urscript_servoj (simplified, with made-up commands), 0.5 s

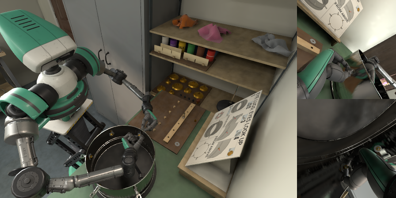R joints 70 47 -82 86 147 -69 149, 462 -28 118, 21 98 0, -80 17 -57, 4, tips 18 33 106, 19 59 109, 6 45 63, -10 42 56, -22 42 51. L joints 26 41 -41 99 129 -30 11, 474 12 117, -22 -98 0, -97 22 9, 0, tips 15 -38 124, 17 -54 125, 7 -45 65, -10 -42 57, -22 -41 52. Torso joints 346. Base. Camera 664 -488 833, -23 70 -68, 95 32 0
right: servoj([1.2239, 0.8191, -1.4287, 1.4959, 2.5699, -1.2049, 2.5959])
right: rq_move(245)
right: set_thumb([0.018, 0.033, 0.106])
right: set_index([0.019, 0.059, 0.109])
right: set_middle([0.006, 0.045, 0.063])
right: set_ring([-0.010, 0.042, 0.056])
right: set_little([-0.022, 0.042, 0.051])
left: servoj([0.4499, 0.7224, -0.7087, 1.7262, 2.2470, -0.5238, 0.1936])
left: rq_move(255)
left: set_thumb([0.015, -0.038, 0.124])
left: set_index([0.017, -0.054, 0.125])
left: set_middle([0.007, -0.045, 0.065])
left: set_ring([-0.010, -0.042, 0.057])
left: set_little([-0.022, -0.041, 0.052])
set_torso([0.346])
set_base([0.000, 0.000, 0.0000])

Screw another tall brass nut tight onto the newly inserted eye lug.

right: servoj([1.2731, 0.9346, -1.4686, 1.7294, 2.3075, -0.9399, 2.4355])
right: rq_move(229)
right: set_thumb([0.018, 0.030, 0.107])
right: set_index([0.018, 0.064, 0.108])
right: set_middle([0.006, 0.042, 0.070])
right: set_ring([-0.010, 0.041, 0.062])
right: set_little([-0.021, 0.040, 0.056])
left: servoj([0.9871, 0.9060, -1.2149, 1.7617, 2.0322, -0.6484, 1.3129])
left: rq_move(254)
left: set_thumb([0.017, -0.049, 0.120])
left: set_index([0.018, -0.043, 0.121])
left: set_middle([0.007, -0.045, 0.064])
left: set_ring([-0.011, -0.043, 0.056])
left: set_little([-0.021, -0.041, 0.051])
set_base([0.000, 0.000, -0.0006])
